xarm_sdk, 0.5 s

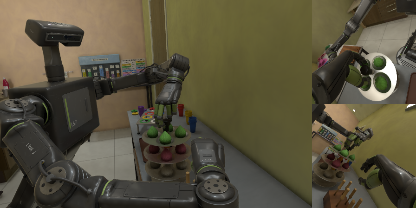R 567 -162 186, -8 76 -65, -6 64 76, 24, tips 15 28 124, 23 67 125, 6 67 125, -10 40 66, -21 39 60. L 450 -1 237, 1 1 -100, 30 95 1, 46, tips 15 -16 124, 24 -78 126, 7 -77 125, -10 -40 66, -22 -39 60. Base. Camera 582 -655 479, -23 94 -25, 97 23 -7
right.set_servo_cartesian([567.4, -161.9, 186.4, 130.2, -0.2, -174.4])
right.set_gripper_position(212)
right.move_thumb(14.5, 27.7, 123.9)
right.move_index(23.3, 66.5, 125.1)
right.move_middle(6.0, 66.7, 124.9)
right.move_ring(-9.7, 40.5, 66.4)
right.move_little(-21.2, 38.9, 59.7)
left.set_servo_cartesian([450.1, -0.6, 236.8, 179.2, 0.6, 162.7])
left.set_gripper_position(410)
left.move_thumb(15.1, -16.2, 124.4)
left.move_index(24.2, -77.7, 125.8)
left.move_middle(6.5, -77.4, 125.3)
left.move_ring(-10.2, -39.8, 66.2)
left.move_little(-21.6, -38.7, 59.8)
base.move(0.0, 0.0, 0.0)

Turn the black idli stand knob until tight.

right.set_servo_cartesian([566.9, -161.2, 186.9, 130.2, -0.2, -174.5])
right.set_gripper_position(215)
right.move_thumb(14.6, 26.8, 124.0)
right.move_ring(-9.8, 40.8, 65.7)
right.move_little(-20.9, 38.8, 59.7)
left.set_servo_cartesian([448.8, -0.4, 237.3, 179.3, 0.6, 217.1])
left.set_gripper_position(412)
left.move_thumb(15.2, -16.6, 124.5)
left.move_index(23.9, -78.3, 125.7)
left.move_middle(6.5, -77.2, 125.3)
left.move_ring(-10.3, -39.8, 66.1)
left.move_little(-21.3, -38.6, 59.9)
base.move(-0.1, 0.1, 0.0)
